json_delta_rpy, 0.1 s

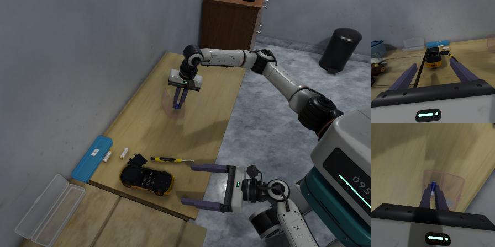R 378 -634 33, 21 -11 -97, 86 -45 24, 13. L 500 -248 78, 75 -61 -26, -63 -78 0, 110. Camera 668 66 778, -28 -59 -75, -91 42 1

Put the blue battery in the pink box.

{"right": {"position": {"x": 0.7, "y": 0.0, "z": -3.0}, "grip": 0.00}, "left": {"position": {"x": 0.0, "y": 0.1, "z": 0.0}}}
